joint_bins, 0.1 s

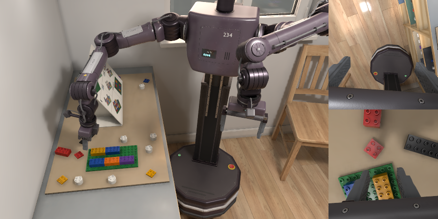R joints 70 61 -81 71 -77 -17 -4, 516 -481 875, 4 -19 -98, -97 -22 0, 46. L joints 131 26 -125 95 -72 35 154, 509 142 1114, 0 0 -100, 0 -100 0, 110. Torso joints 770. Base. Camera 1220 87 1730, -75 -23 -62, -29 96 0

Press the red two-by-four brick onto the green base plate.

130 122 126 110 131 124 123 106 128 128 128 128 128 128 128 255 128 128 128 128
